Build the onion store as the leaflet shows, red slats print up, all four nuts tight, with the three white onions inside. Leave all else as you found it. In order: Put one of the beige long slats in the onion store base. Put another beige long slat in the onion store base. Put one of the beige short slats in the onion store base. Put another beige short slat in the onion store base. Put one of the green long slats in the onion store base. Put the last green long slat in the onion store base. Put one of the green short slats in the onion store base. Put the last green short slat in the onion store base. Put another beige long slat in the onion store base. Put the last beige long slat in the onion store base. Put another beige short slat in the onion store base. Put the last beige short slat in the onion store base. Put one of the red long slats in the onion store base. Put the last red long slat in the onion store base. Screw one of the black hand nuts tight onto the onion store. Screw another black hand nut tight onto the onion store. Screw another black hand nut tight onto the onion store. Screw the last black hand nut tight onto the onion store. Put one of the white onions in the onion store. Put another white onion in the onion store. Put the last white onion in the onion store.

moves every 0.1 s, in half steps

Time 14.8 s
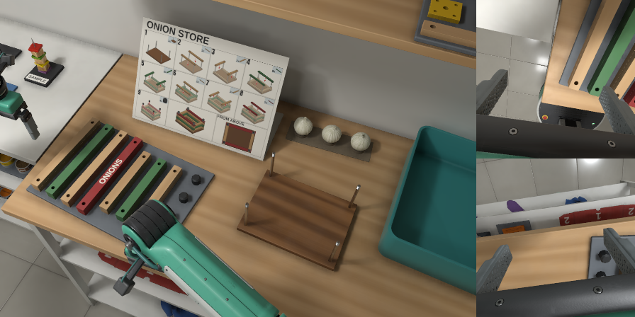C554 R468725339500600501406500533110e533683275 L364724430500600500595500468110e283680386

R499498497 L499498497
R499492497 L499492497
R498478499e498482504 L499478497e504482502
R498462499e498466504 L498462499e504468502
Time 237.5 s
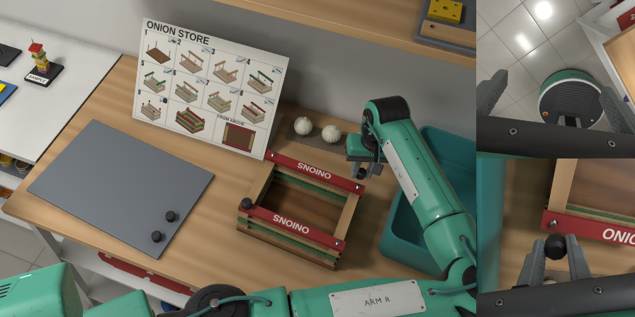C554 R579726404500600500400500504025e596674312 L324714380500600500591500542110e294671292

hold
hold
R498504490
R499508482
R498512479
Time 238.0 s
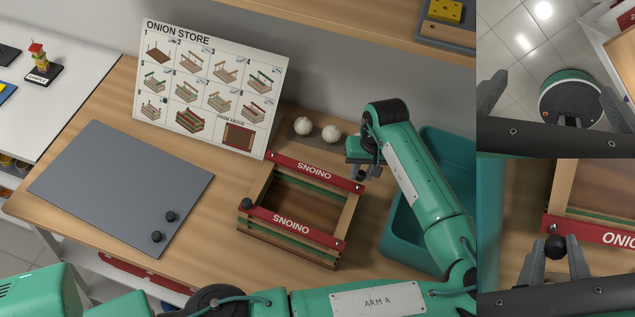C554 R579727403500600500400500504025e596673311 L324714380500600500591500542110e294671292

R499512482
R499512488
R500510496
R499508497
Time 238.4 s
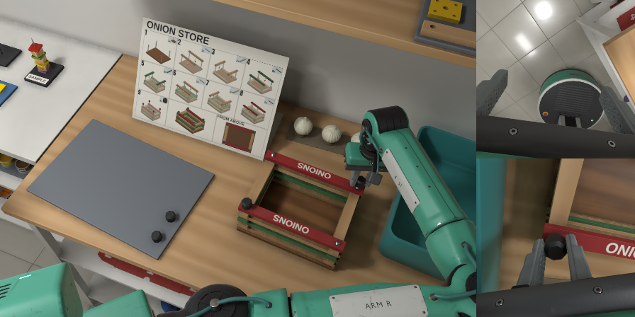C554 R579730400500600500400500504025e596672309 L324714380500600500591500542110e294671292

R499508497
R499508497
R499508497
hold
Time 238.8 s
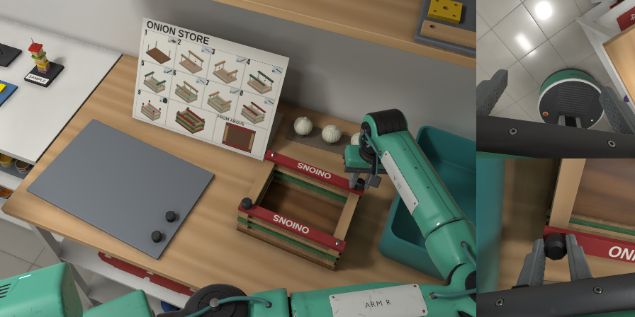C554 R579732400500600500400500504025e596672309 L324714380500600500591500542110e294671292

hold
R499500497500544500500
R499500497500590500500e499502506
R499500497500614500500
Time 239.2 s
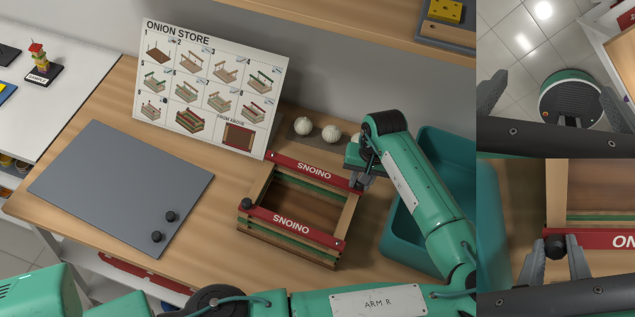C554 R579732400500600500406500533025e596672309 L324714379500600500591500542110e294671292

R499500497500616500500
R499500497498616499500e499494502
R499500497498616499500
R499500497498618499500e499500506
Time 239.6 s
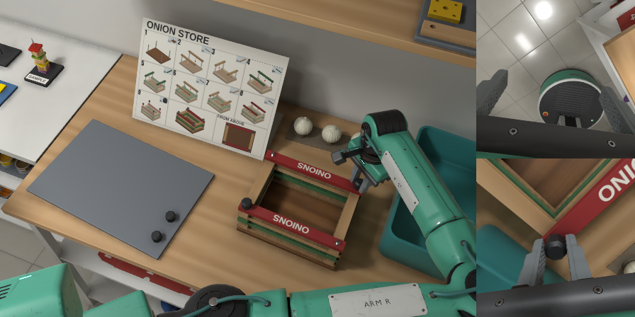C554 R579732400500600501451499587025e596671309 L324714379500600500591500542110e294671292

R500500496498616499500
R500500496498616499500
R500500496498616499500e499498506
R500500496498616499500
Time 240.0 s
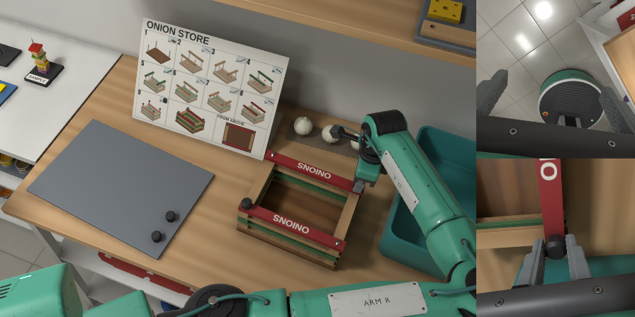C554 R579732400500600501541499591025e596670309 L324714380500600500591500542110e294671292

R500500496498616499500
R498500495498616499500
R498500495498616499500e499498506
R498500495497616501500
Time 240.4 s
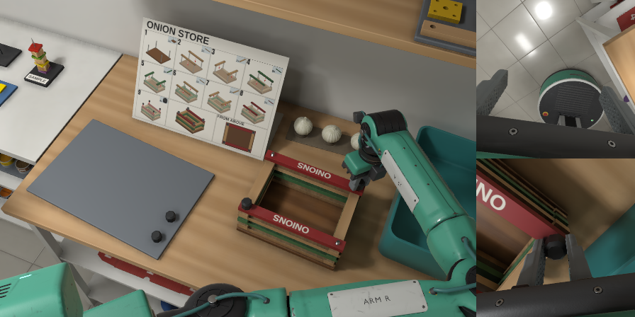C554 R579732401500600501595499531025e596668309 L324714380500600500591500542110e294671292

R498500495497616501500
R498500495498616499500e498496508
R498500495498616499500
R498500495500616500500
